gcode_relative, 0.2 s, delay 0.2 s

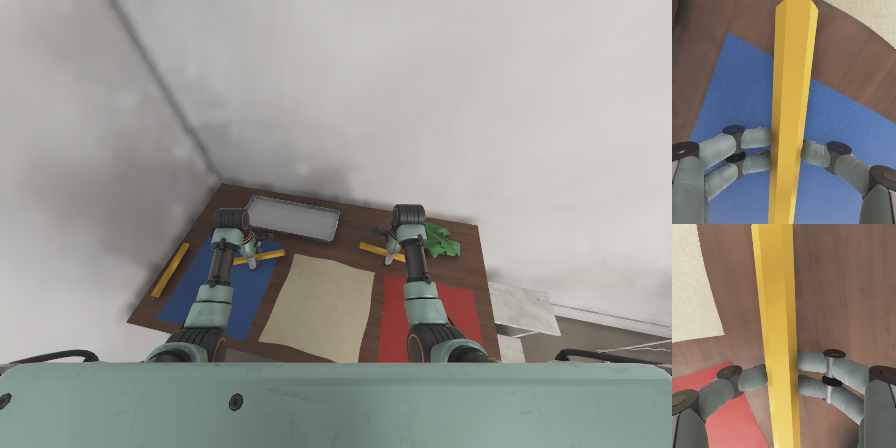R 503 -180 838, 1 4 -100, 94 -35 0, 20, tips 0 -21 129, 12 17 130, -12 17 130. L 493 286 826, 0 0 -100, -98 -22 0, 21, tips 0 21 130, 12 -17 130, -12 -17 131. Base. Head 0 55. Camera 143 8 1558, 56 0 -83, 0 -100 1

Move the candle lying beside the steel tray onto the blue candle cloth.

T1 G91 G1 X0.0 Y0.0 Z0.0 A0.0 B0.0 C0.0 S5.8
T2 G91 G1 X-15.0 Y14.8 Z-0.1 A-0.2 B-0.1 C-2.2 S5.8
